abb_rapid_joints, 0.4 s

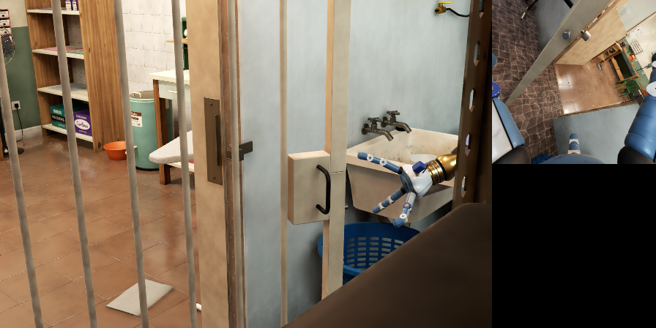R joints -115 -5 -22 138 71 -44 25, 203 447 1009, 61 71 -35, 80 -54 27, 142, tips 0 -109 127, 95 55 129, -96 55 129. Torso joints 394. Camera -498 1661 1549, 65 -70 -31, -74 -67 -2
MoveAbsJ [-115.2,-5.4,-22.2,138.1,71.2,-43.8,24.6], vmax, fine, tool0;
g_MoveTo 142.1;
Set_thumb [0.0,-108.6,127.2];
Set_index [95.4,55.2,128.8];
Set_middle [-95.6,55.2,128.7];
Set_torso [394.0];

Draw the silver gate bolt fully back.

MoveAbsJ [-109.0,-1.5,-32.3,141.7,23.1,-27.7,53.4], vmax, fine, tool0;
Set_thumb [0.0,-108.9,126.9];
Set_index [95.7,55.3,128.6];
Set_middle [-95.7,55.3,128.6];
